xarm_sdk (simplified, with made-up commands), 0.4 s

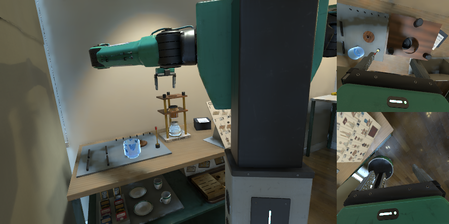R 479 -368 472, 0 0 -100, 0 -100 0, 110. L 526 364 372, 13 7 -99, 52 -86 0, 106. Base. Camera -578 164 461, 96 17 -22, 16 -98 -7
right.set_servo_cartesian([479.4, -368.0, 471.9, -179.9, 0.1, 0.0])
right.set_gripper_position(850)
left.set_servo_cartesian([526.0, 364.3, 371.7, 179.9, -8.4, 31.1])
left.set_gripper_position(818)
base.move(0.0, 0.0, 0.0)

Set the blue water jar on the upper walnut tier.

right.set_servo_cartesian([479.2, -367.6, 471.9, -180.0, 0.1, 0.0])
left.set_servo_cartesian([469.6, 422.1, 367.1, 179.9, -5.9, 31.4])
base.move(0.0, -0.1, 0.0)
